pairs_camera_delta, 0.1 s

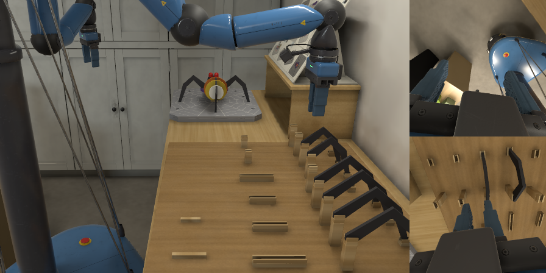R 278 -68 986, -1 92 39, 7 39 -92, 22. L -471 -310 1642, -1 92 39, 55 33 -77, 94. Base. Camera 470, 1 -92 -38

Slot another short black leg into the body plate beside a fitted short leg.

R: position x=+12 y=+13 z=-13 rotation rx=-0.4 ry=+3.0 rz=+1.1 | L: position x=+0 y=+0 z=+0
